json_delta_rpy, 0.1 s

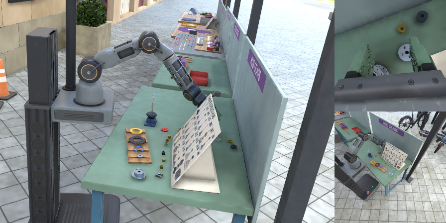R 716 -62 955, 75 -31 -58, -38 -93 1, 63. Base. Camera 227 -1645 1617, 13 92 -37, 99 -9 11

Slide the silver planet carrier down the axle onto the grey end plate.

{"arm": {"position": {"x": 1.4, "y": -8.6, "z": -8.2}, "rotation": {"roll": -0.1, "pitch": -0.1, "yaw": 1.4}}}
